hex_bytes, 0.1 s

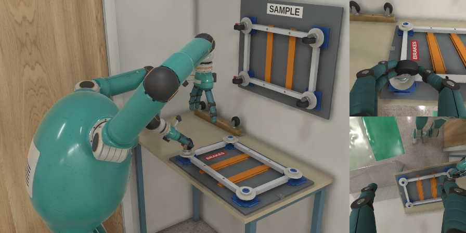R 86 499 1267, 0 100 0, -40 0 92, 126, tips 0 -75 146, 12 74 147, -12 74 147. L 37 784 1610, 65 64 41, 53 1 -85, 39, tips 0 27 144, 12 -29 146, -12 -29 146. Base. Camera 1691, -1 38 93, 100 3 0

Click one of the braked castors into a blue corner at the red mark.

8008008008008008000008008008008008008008008008007E380380E800800800CDF8008E38A680073186880073086F800800800
